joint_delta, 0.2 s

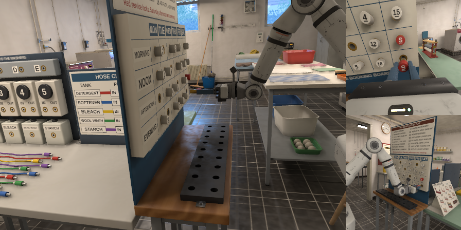R joints 20 32 123 -29 -68 14, 690 -128 1029, 99 10 -1, 10 -99 -5, 25. Torso joints 462. Camera 400 917 1249, 36 -89 -28, -93 -36 -7

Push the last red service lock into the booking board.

R500505492494500507475
